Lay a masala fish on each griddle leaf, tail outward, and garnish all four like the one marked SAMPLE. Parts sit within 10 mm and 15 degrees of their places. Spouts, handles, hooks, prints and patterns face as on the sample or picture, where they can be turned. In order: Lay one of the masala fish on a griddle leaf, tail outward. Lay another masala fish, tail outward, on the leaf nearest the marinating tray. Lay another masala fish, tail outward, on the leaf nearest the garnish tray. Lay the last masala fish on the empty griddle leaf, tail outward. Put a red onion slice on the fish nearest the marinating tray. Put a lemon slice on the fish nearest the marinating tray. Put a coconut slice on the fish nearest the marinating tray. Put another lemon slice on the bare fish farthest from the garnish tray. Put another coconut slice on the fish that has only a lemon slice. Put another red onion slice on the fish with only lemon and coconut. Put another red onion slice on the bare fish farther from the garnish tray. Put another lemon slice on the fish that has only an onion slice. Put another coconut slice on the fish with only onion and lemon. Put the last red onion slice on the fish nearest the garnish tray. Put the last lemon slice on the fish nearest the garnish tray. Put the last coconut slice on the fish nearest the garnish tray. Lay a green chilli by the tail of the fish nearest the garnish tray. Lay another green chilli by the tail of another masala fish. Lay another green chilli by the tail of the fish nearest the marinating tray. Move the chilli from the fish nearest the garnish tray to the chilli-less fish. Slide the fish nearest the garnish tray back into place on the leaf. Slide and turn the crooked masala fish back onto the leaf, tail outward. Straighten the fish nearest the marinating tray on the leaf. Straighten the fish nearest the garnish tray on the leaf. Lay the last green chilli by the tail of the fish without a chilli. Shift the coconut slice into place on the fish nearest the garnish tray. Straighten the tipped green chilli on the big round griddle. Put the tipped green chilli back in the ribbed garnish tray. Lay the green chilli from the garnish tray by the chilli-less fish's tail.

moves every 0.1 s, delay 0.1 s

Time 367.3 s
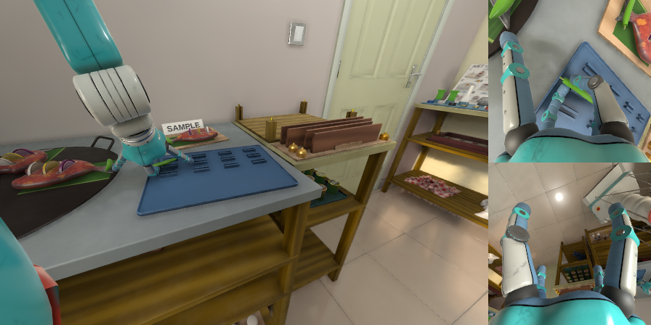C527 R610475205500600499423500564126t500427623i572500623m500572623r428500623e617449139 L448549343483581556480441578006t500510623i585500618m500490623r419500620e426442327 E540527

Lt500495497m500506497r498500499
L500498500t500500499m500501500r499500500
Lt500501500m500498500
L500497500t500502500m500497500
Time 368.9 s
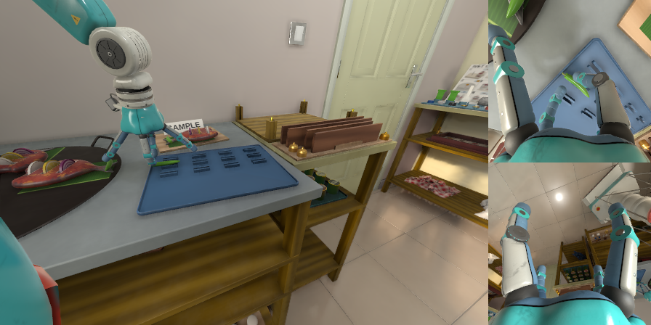C527 R610475205500600499423500564126t500427623i572500623m500572623r428500623e617449139 L448544343495599511470488594019t500516624i593500612m500484623r405500609e406436319 E540527

L497500506474499490500
L497501505476499491500e509512510
L498501504479499492500i502500498e518508512
L500502503483499493500i504500496e521507512
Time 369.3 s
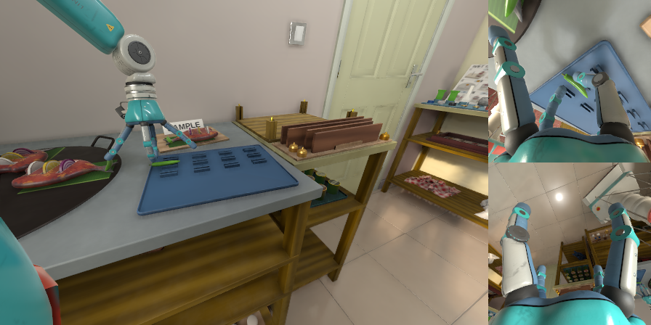C527 R610475205500600499423500564126t500427623i572500623m500572623r428500623e617449139 L446544345508596474468527591019t500516624i592500612m500484623r404500608e406441321 E540527

L500502501486499494500e523505511
L500502500489499496500e529500510
L501501500494499497500e528497507
L501500500
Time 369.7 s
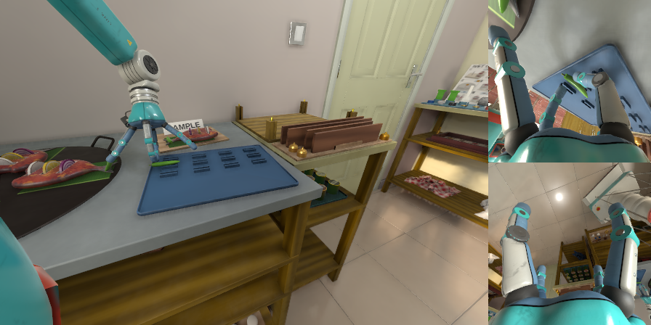C527 R610475205500600499423500564126t500427623i572500623m500572623r428500623e617449139 L446545346516588456469547583019t500516624i592500612m500484623r404500608e419442326 E540527

hold
hold
hold
L501500498
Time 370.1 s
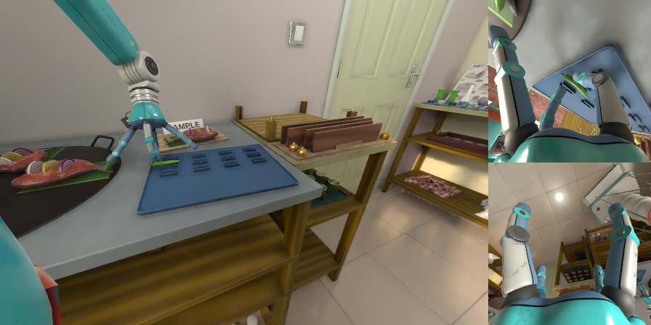C527 R610475205500600499423500564126t500427623i572500623m500572623r428500623e617449139 L447545346517588456469547583019t500516624i592500612m500484623r404500608e420442326 E540527

L501501497
L501502496e506500502
L501503497e510499502
L501503497e510499502
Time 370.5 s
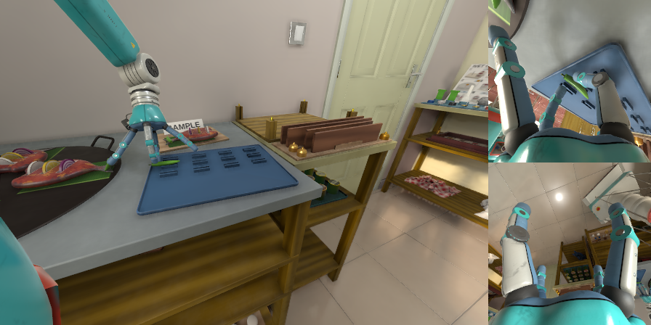C527 R610475205500600499423500564126t500427623i572500623m500572623r428500623e617449139 L447546345517588456469547583019t500516624i592500612m500484623r404500608e421442327 E540527

L500502498e507499501
hold
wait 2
L500499499t500494500m500505500
hold
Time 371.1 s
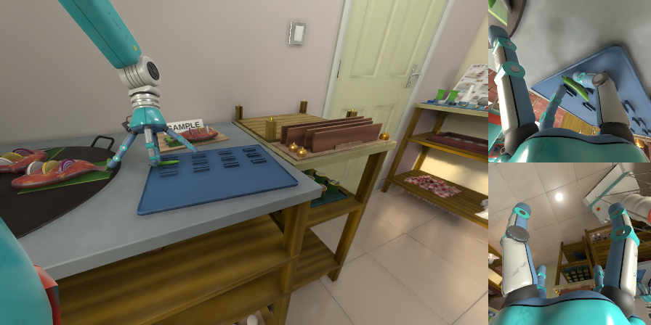C527 R610475205500600499423500564126t500427623i572500623m500572623r428500623e617449139 L447548344516588456469547583019t500516624i592500612m500484623r404500608e424442327 E540527

L500499500t500494500m500505500
Lt500494500m500506500
Lt500494500m500505500
Lt500498498m500503498
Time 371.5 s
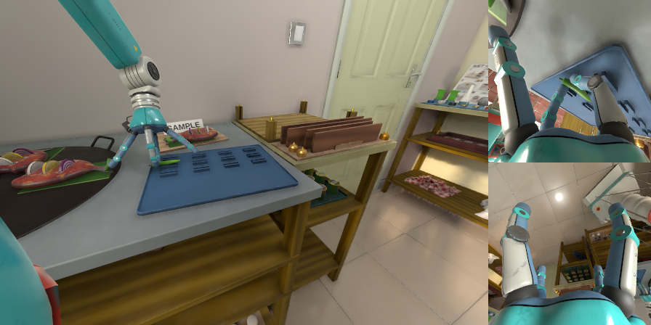C527 R610475205500600499423500564126t500427623i572500623m500572623r428500623e617449139 L447548344516588456469547583008t500510624i592500612m500488624r404500608e424442327 E540527

Lt500495496i503500497m500508495r502500502
Lt500492494i501500500m500514491r504500504
L500500499t500491495i497500502m500514492r505500504e505500501
Lt500491495i496500503r505500504e506500501
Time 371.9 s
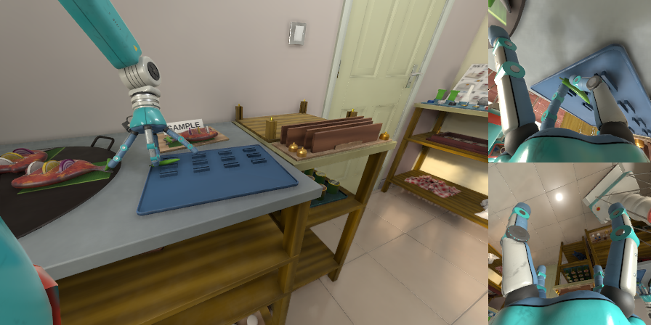C527 R610475205500600499423500564126t500427623i572500623m500572623r428500623e617449139 L447548344517588456469547583005t500508623i592500612m500490623r406500610e425442327 E540527

Li495500504r505500504
L500499499i494500504r505500504
Lr506500504
hold
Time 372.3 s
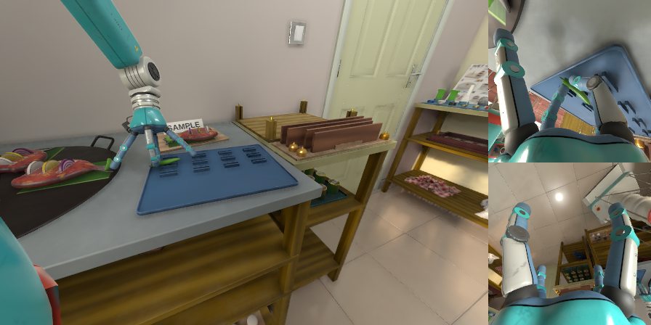C527 R610475205500600499423500564126t500427623i572500623m500572623r428500623e617449139 L447548344516588456469547583005t500508623i587500616m500490623r411500614e425441327 E540527

L500495499i496500502r505500503
L500487499i495500503r506500503e491494496
L496476500502500501500e481486490
L491467502507500503500i496500502r505500503e471478482
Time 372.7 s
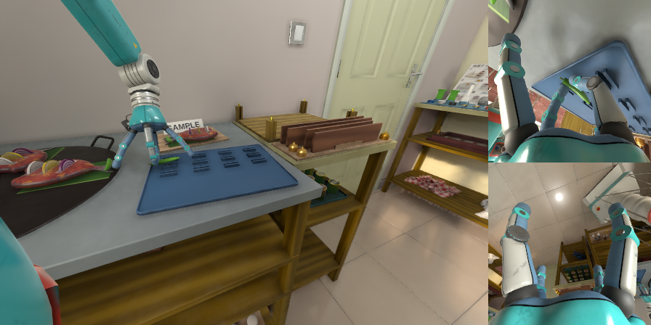C527 R610475205500600499423500564126t500427623i572500623m500572623r428500623e617449139 L447545344516588456469547583005t500508623i582500619m500490623r417500618e424440326 E540527

L479470504511500504500r505500503e462480478
L461482508512500505500e462487478
L448492511512500505500i498500501r502500501e471490480
L444497512512499505500e481490483
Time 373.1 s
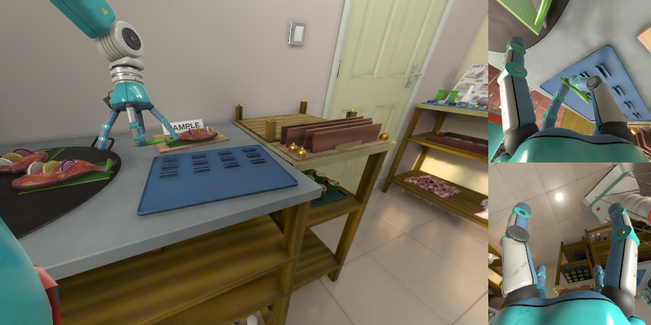C527 R610475205500600499423500564126t500427623i572500623m500572623r428500623e617449139 L435535347511595471467531589005t500508623i578500621m500490623r423500622e406431316 E540527

L444498512512499505500e489490486
L444498512512500505500e493491488
L444499512512500505500e493493490
L444499512512499505500e492496491
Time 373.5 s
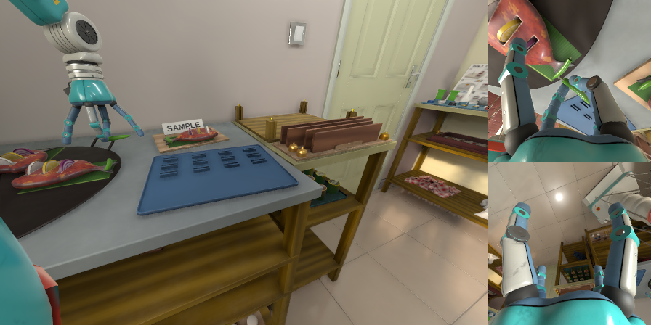C527 R610475205500600499423500564126t500427623i572500623m500572623r428500623e617449139 L413535352505599487465514593005t500508623i576500622m500490623r423500622e402428311 E540527

L443498513509499504500e489503494
L443498513504499502500
L444499513
L444500512
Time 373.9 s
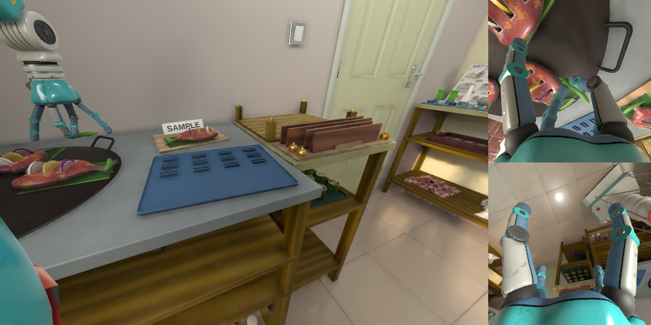C527 R610475205500600499423500564126t500427623i572500623m500572623r428500623e617449139 L388534359500600500463500593005t500508623i576500622m500490623r423500622e397429308 E540527

L445499512
L445499513500499500500
L446500512
L450501512
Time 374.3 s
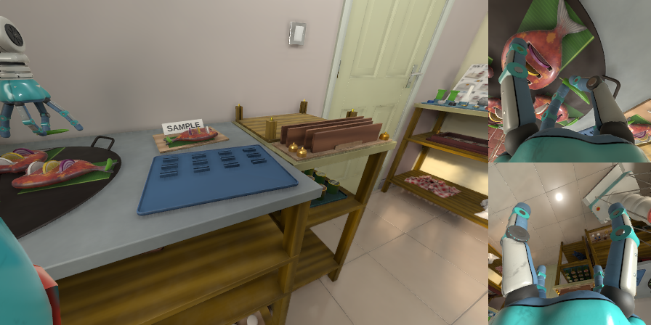C527 R610475205500600499423500564126t500427623i572500623m500572623r428500623e617449139 L364535364501600499463501593005t500508623i576500622m500490623r423500622e389441309 E540527

L456504511
L468514507501499501500
L480522503
L491520502500499501500
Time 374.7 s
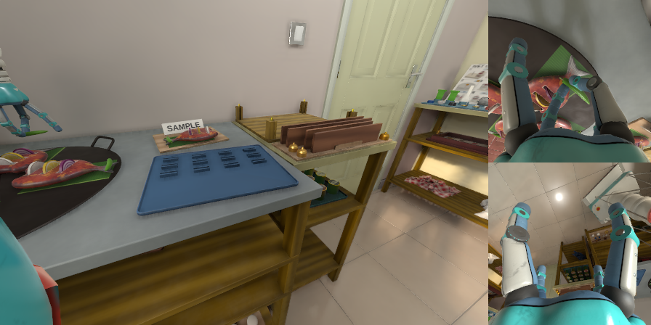C527 R610475205500600499423500564126t500427623i572500623m500572623r428500623e617449139 L346539369501600500462501593005t500508623i576500622m500490623r423500622e383461312 E540527

L497514501
L499506500
L500501500
L500499500
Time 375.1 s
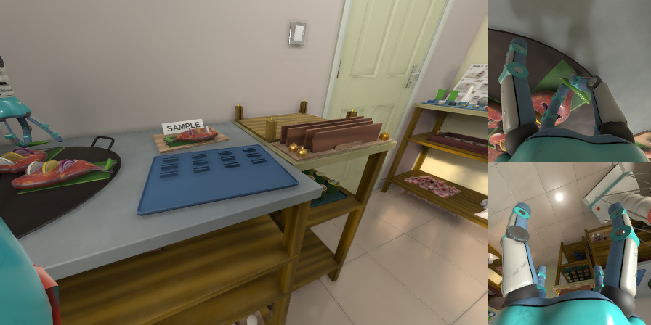C527 R610475205500600499423500564126t500427623i572500623m500572623r428500623e617449139 L343546369500600499462501592005t500508623i576500622m500490623r423500622e383469313 E540527

hold
L500499500501499500500
L500500500503497501500
L501501499504495502500
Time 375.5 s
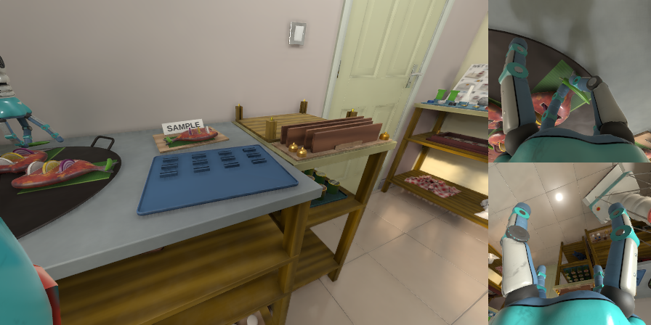C527 R610475205500600499423500564126t500427623i572500623m500572623r428500623e617449139 L343546369500600500461500592005t500508623i576500622m500490623r423500622e382469313 E540527

L502502498504495502500
L501503499503496501500
L500503499502498500500
L500502499
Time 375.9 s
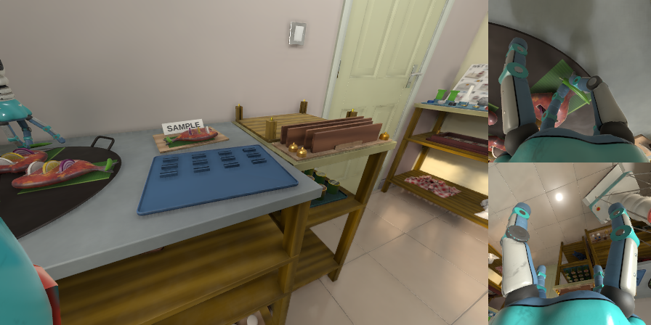C527 R610475205500600499423500564126t500427623i572500623m500572623r428500623e617449139 L344547369497600506454494589005t500508623i576500622m500490623r423500622e382463311 E540527

L499501500
L500501500
L500501500
hold
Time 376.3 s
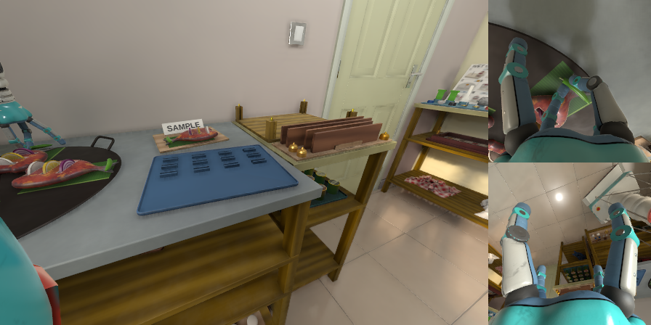C527 R610475205500600499423500564126t500427623i572500623m500572623r428500623e617449139 L344548369497600506454493589005t500508623i576500622m500490623r423500622e382464311 E540527

hold
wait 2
L500500499
hold
L500500500
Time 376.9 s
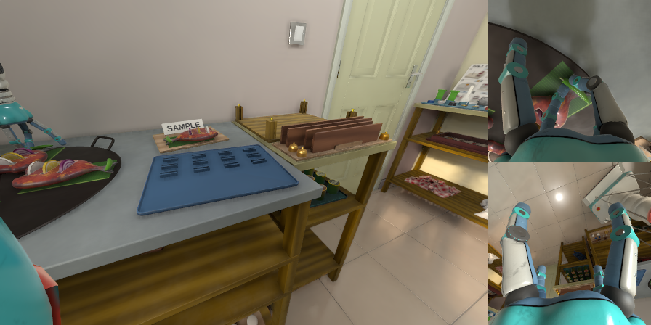C527 R610475205500600499423500564126t500427623i572500623m500572623r428500623e617449139 L344549369498600506454493589005t500508623i576500622m500490623r423500622e382464311 E540527

L500500500
hold
hold
Lm500512493r501500500
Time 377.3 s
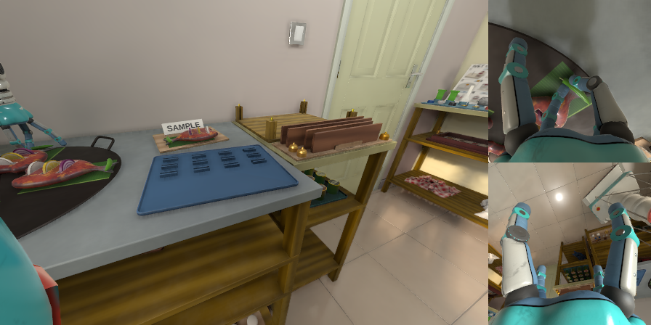C527 R610475205500600499423500564126t500427623i572500623m500572623r428500623e617449139 L344549369497600506454493589005t500508623i576500622m500490623r423500622e382464311 E540527

Lt500496498m500506497
L500498500t500501500m500499500r499500500
Lt500502500m500498500r499500500
L500498500t500503500m500497500
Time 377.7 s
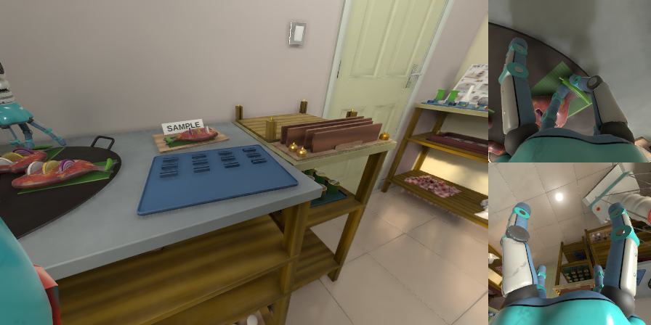C527 R610475205500600499423500564126t500427623i572500623m500572623r428500623e617449139 L344549369497600506454493589008t500510623i576500622m500489623r423500621e382464311 E540527

L500498499t500504500m500497500
L500497499t500508500i507500496m500493500r494500497
L499495500i512500493m500495500r488500492
L499493500m500496500r487500491
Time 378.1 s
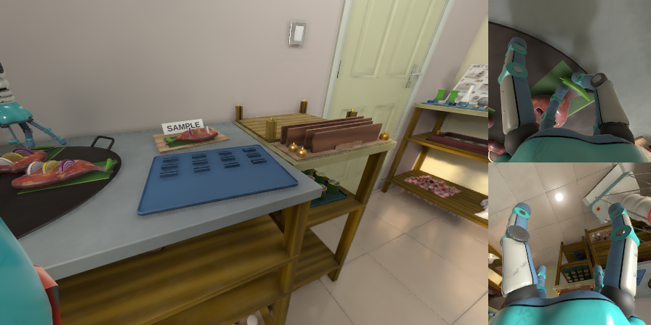C527 R610475205500600499423500564126t500427623i572500623m500572623r428500623e617449139 L344548369497600506454493589017t500515623i579500621m500485623r420500621e382463311 E540527

L500491501i511500493r488500492
L499490501i510500493r491500493
L498491503i508500494r494500495
L498493504r496500497
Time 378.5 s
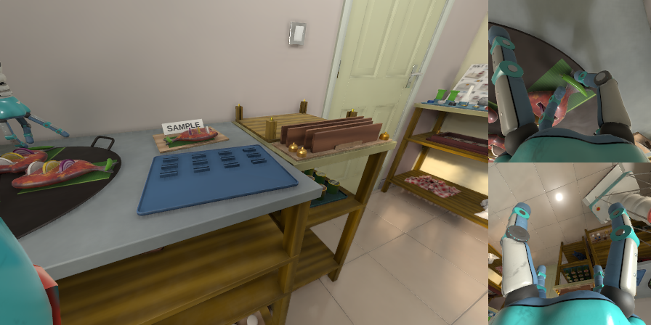C527 R610475205500600499423500564126t500427623i572500623m500572623r428500623e617449139 L343545369497600506454493589023t500518623i593500612m500482623r407500611e382462311 E540527

hold
hold
Li501500499
hold
L499498500499500500500
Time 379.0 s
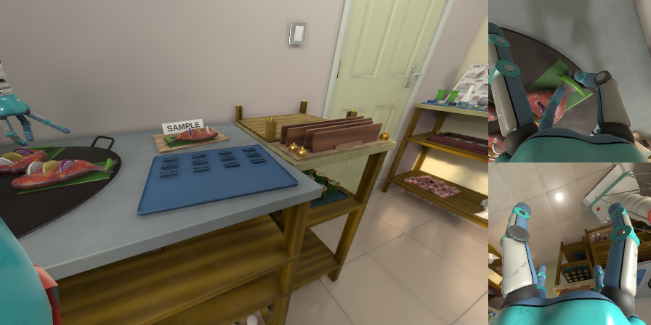C527 R610475205500600499423500564126t500427623i572500623m500572623r428500623e617449139 L343544370497600506454493589023t500518623i596500609m500482623r404500609e382462312 E540527

L499490500496500499500
L499482497494501497500
L500478487496505498500
L501479474499510499500
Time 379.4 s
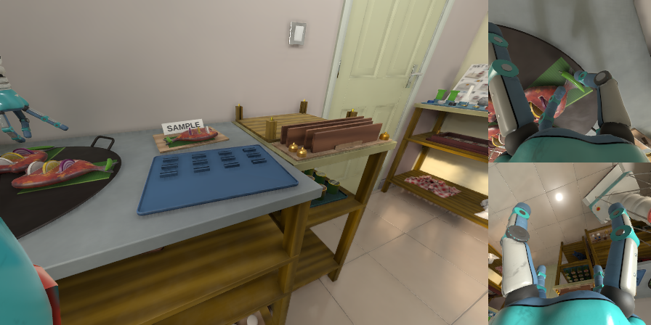C527 R610475205500600499423500564126t500427623i572500623m500572623r428500623e617449139 L343539369500600500456500590023t500518623i596500609m500482623r404500609e382461311 E540527

L501485459500516500500
L500495449500520500500
L498499443500522500500
L498500441500523500500
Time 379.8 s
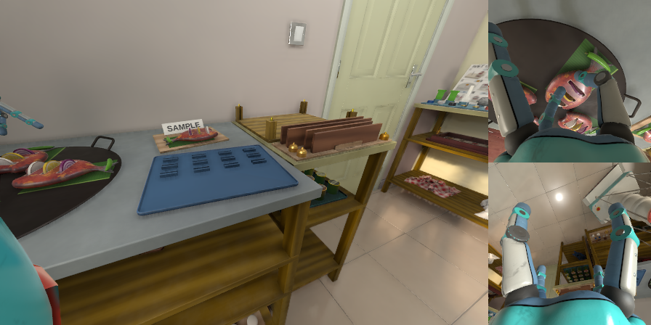C527 R610475205500600499423500564126t500427623i572500623m500572623r428500623e617449139 L343534350500600500480500598023t500518623i596500609m500482623r404500609e389439309 E540527

L499500439500524500500
L499500440500524500500
L499500448499521500500
L499500458499517500500
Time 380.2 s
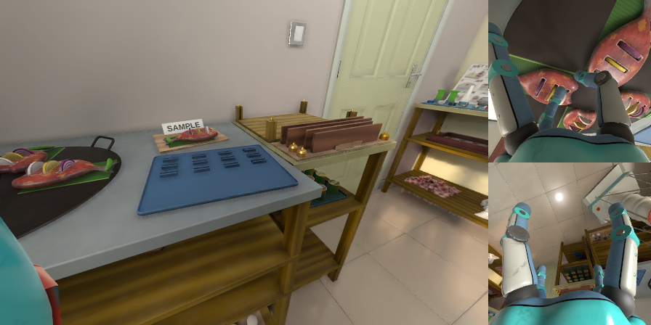C527 R610475205500600499423500564126t500427623i572500623m500572623r428500623e617449139 L342534324500600501514499599023t500518623i596500609m500482623r404500609e392430304 E540527

L499500471499512500500
L499500481499508500500
L500499490500504499500
hold
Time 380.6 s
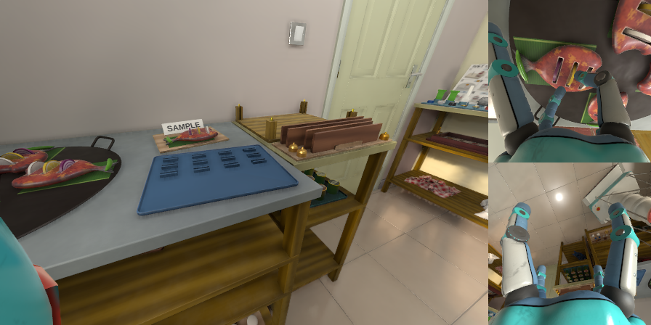C527 R610475205500600499423500564126t500427623i572500623m500572623r428500623e617449139 L342534313500600500529500596023t500518623i596500609m500482623r404500609e391428302 E540527

hold
hold
L500491500t500508500m500492500
L499481499499501501500t500516500m500484500
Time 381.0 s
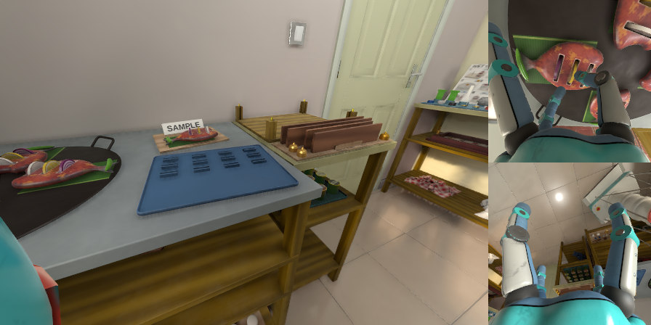C527 R610475205500600499423500564126t500427623i572500623m500572623r428500623e617449139 L342534312501600500530500595023t500519623i596500609m500482623r404500609e391428301 E540527

L499473497t500522500m500477500
L500469495500500500500
L498469489e512486495
L497471482
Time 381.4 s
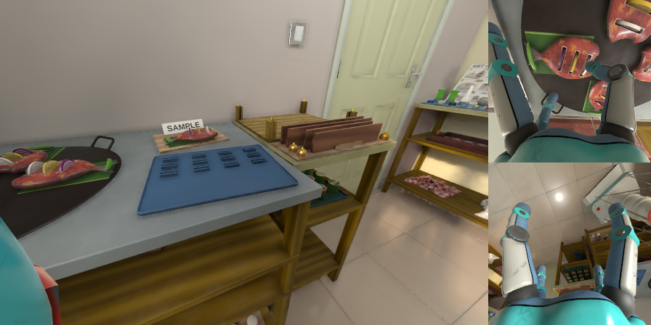C527 R610475205500600499423500564126t500427623i572500623m500572623r428500623e617449139 L341520309500600500531500595067t500541623i596500609m500460623r404500609e397421299 E540527

L496476477
L496480475
L497485479
L497490485
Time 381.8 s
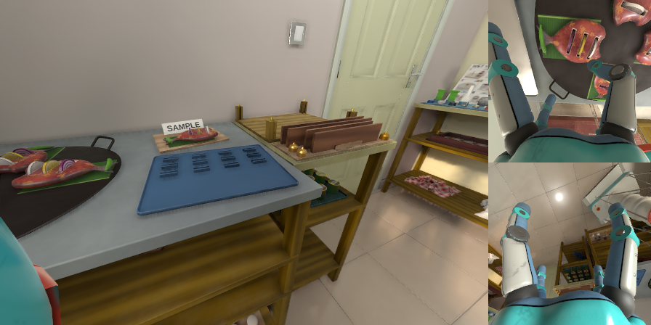C527 R610475205500600499423500564126t500427623i572500623m500572623r428500623e617449139 L340512300500600500531500595070t500542623i596500609m500458623r404500609e399416295 E540527

L498495492
hold
hold
hold
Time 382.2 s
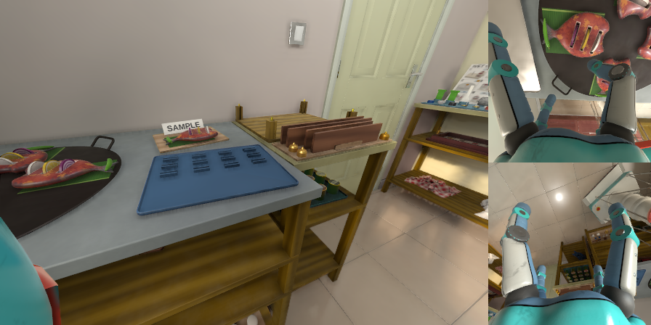C527 R610475205500600499423500564126t500427623i572500623m500572623r428500623e617449139 L340511298500600500531500595070t500542623i596500609m500458623r404500609e399416294 E540527

hold
hold
hold
L500499500
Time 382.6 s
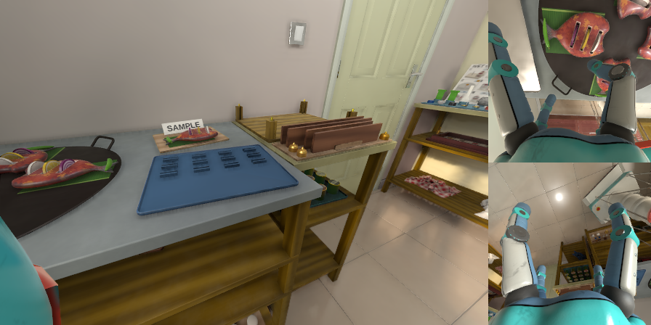C527 R610475205500600499423500564126t500427623i572500623m500572623r428500623e617449139 L340511298500600500531500595070t500542623i596500609m500458623r404500609e399416294 E540527

hold
hold
hold
hold
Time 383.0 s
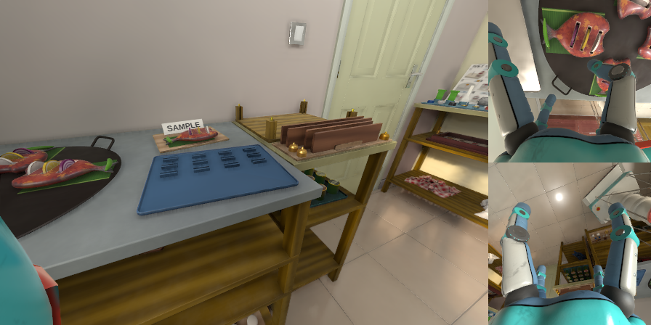C527 R610475205500600499423500564126t500427623i572500623m500572623r428500623e617449139 L340511298500600500531500595070t500542623i596500609m500458623r404500609e399416294 E540527

done
